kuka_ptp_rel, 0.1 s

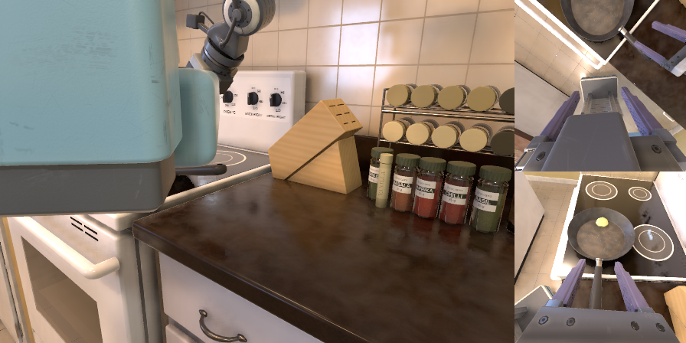R joints 23 33 129 95 41 26, 714 -197 1101, 53 49 -70, 68 -73 0, 56. L joints -35 16 99 0 65 35, 607 -47 1252, 0 0 -100, 0 -100 0, 80. Torso joints 879. Camera 32 -274 1176, 96 -9 -28, -10 -100 0

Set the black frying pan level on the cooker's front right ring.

; hold
